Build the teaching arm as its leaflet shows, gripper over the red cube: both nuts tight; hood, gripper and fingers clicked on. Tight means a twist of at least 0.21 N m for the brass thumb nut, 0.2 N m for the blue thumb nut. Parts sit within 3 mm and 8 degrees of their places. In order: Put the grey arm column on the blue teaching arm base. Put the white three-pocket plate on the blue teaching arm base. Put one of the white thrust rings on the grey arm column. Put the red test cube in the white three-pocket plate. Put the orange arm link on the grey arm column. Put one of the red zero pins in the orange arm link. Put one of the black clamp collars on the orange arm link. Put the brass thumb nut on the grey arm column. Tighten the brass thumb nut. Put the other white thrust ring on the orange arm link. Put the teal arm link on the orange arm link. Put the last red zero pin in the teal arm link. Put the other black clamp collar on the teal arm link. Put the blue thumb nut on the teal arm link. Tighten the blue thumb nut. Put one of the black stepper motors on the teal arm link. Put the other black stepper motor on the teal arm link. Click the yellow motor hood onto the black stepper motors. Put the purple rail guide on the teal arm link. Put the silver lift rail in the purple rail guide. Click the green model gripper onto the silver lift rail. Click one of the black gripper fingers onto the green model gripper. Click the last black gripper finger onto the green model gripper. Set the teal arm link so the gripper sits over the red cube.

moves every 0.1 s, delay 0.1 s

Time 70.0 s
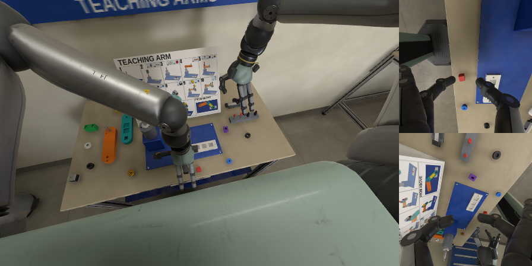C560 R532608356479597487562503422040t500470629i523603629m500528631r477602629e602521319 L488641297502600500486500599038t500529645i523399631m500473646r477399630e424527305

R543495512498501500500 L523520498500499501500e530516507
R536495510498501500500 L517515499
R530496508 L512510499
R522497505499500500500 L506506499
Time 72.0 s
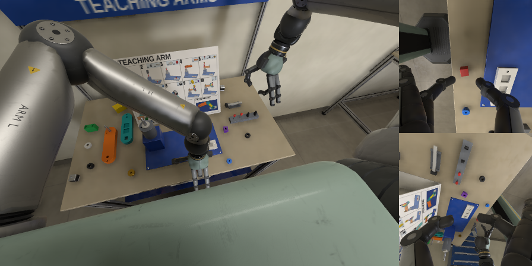C560 R556606364478596484561500421040t500470629i523603629m500528631r477602629e611522313 L499652297500600500483500599038t500529645i523399631m500473646r477399630e440537310

L498515498501487500500
L499515498500489500500
R499499498 L499513499500492500500
L499511499500495500500
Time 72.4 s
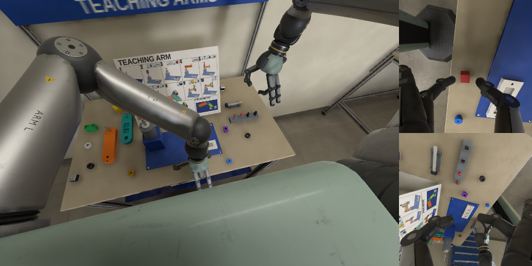C560 R556606364478596483561500421040t500470629i523603629m500528631r477602629e611522313 L499659296500600500467500594038t500529645i523399631m500473646r477399630e440543310

L499509499
hold
hold
L500499499t500498500i500498498m500501500
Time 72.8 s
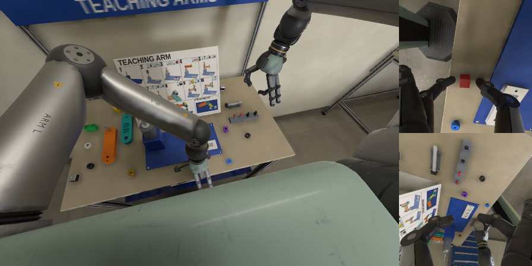C560 R556606364478596484561500421040t500470629i523603629m500528631r477602629e611522313 L498662296500600500464500593038t500529645i523399631m500473646r477399630e440547310

Lt500495500m500505500
hold
Lt500495500m500505500
Lt500495500m500505500
Lt500495500m500505500
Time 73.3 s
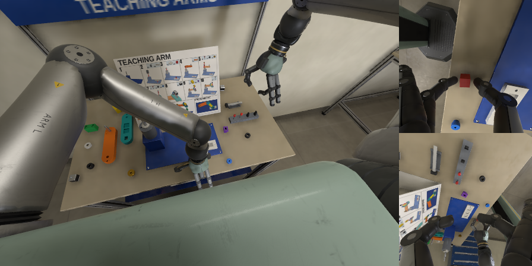C560 R556606364478596484561500421040t500470629i523603629m500528631r477602629e611522313 L499662296500600500464500593028t500524645i523400632m500478646r477399630e440547310

Lt500495500m500505500
Lt500495500m500505500
Lt500495500m500505500
Lt500498500m500505500
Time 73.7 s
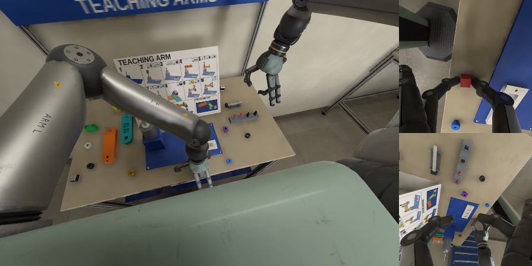C560 R556606364478596483561500421040t500470629i523603629m500528631r477602629e611522313 L499662296500600500464500593018t500519645i523400632m500483647r477399630e440547310

Lt500496499i500498498m500506498r500499499
Lt500492496i500501501m500513494r500502502
L499499499t500487495i500504503m500519491r500506505
L499496499i500506505r500508506
L499492498t500487495i500507505m500519492r500508506
L499488498i500507505r500507505
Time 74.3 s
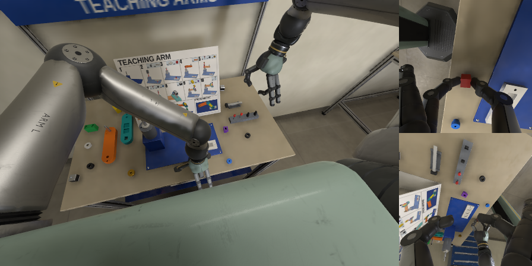C560 R556606364478596483561500421040t500470629i523603629m500528631r477602629e611522313 L499661296500600500464500593015t500518645i523405635m500485646r477405636e440546310

L500485499r500507504e500487499
L500486499i500506504r500506504
L500489499r500506503
L499494499r500506503
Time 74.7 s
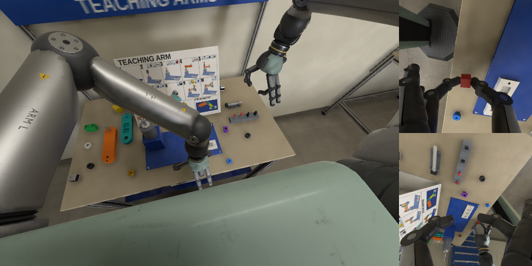C560 R556606364478596483561500421040t500470629i523603629m500528631r477602629e611522313 L499655296500600500464500593015t500517645i523412640m500485646r477413641e440541310

hold
Lr500505502
hold
Lr500504502
L501499503
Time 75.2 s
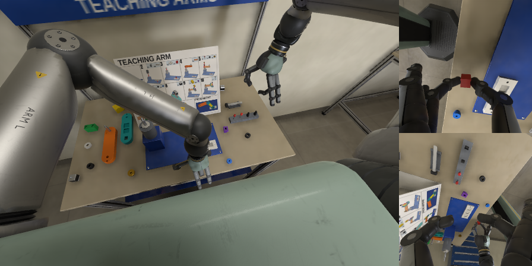C560 R556606364478596483561500421040t500470629i523603629m500528631r477602629e611522313 L498654296500600500464500593015t500517645i523414642m500485646r477420644e439540310

L502499508500501500500
L503499515501502500500
L504498522501503499500
L505498529500505499500
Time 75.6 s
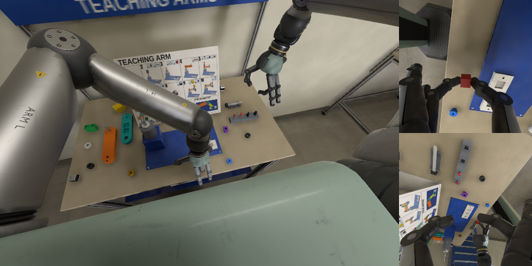C560 R556606364478596484561500421040t500470629i523603629m500528631r477602629e611522313 L500654302500600501466499594015t500517645i523414642m500485646r477422645e440540310

L506498534500506499500
L507498534500506500500
L506499530500505500500
L505499525501504499500
